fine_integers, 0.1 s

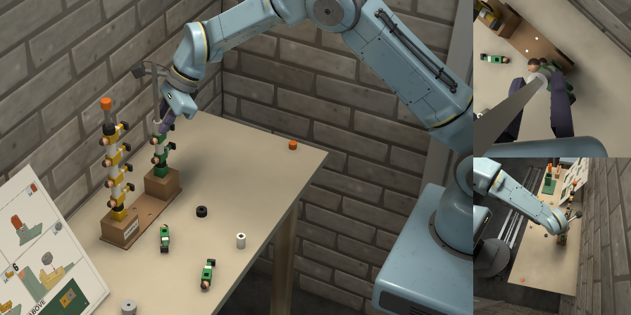R 720 96 193, 33 42 -85, 78 -62 0, 28. Camera -48 1194 1150, 37 -69 -62, -88 -47 1
71976,9555,19334,-25293,-12174,-7292,2766

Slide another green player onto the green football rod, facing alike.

70730,7632,21131,-25245,-12338,-7417,2765
